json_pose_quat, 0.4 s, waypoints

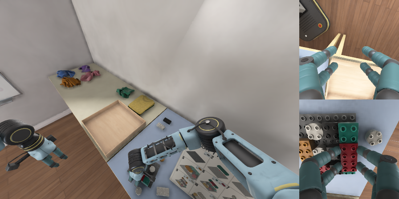R 286 51 50, -1 2 -100, -85 53 2, 24, tips 18 -21 129, 19 20 130, -19 20 130, -19 -20 130. L 328 420 218, 0 -1 -100, 53 85 0, 46, tips 18 31 131, 19 -31 131, -19 -31 131, -19 31 131. Base. Camera 136 0 738, 74 -2 -67, -3 -100 0
{"right": {"position": [0.286, 0.051, 0.050], "rotation": [0.002, -0.486, 0.874, 0.010], "gripper": 0.024, "thumb": [0.018, -0.021, 0.129], "index": [0.019, 0.020, 0.130], "middle": [-0.019, 0.020, 0.130], "ring": [-0.019, -0.020, 0.130]}, "left": {"position": [0.328, 0.420, 0.218], "rotation": [0.002, 0.275, 0.961, -0.003], "gripper": 0.046, "thumb": [0.018, 0.031, 0.131], "index": [0.019, -0.031, 0.131], "middle": [-0.019, -0.031, 0.131], "ring": [-0.019, 0.031, 0.131]}, "base": [0.000, 0.000, 0.000]}

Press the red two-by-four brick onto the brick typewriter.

{"right": {"position": [0.286, 0.051, 0.036], "gripper": 0.010, "thumb": [0.018, 0.007, 0.116], "index": [0.019, -0.023, 0.101], "middle": [-0.019, -0.024, 0.100], "ring": [-0.019, 0.023, 0.102]}, "left": {"thumb": [0.018, 0.032, 0.131], "index": [0.019, -0.030, 0.131]}}
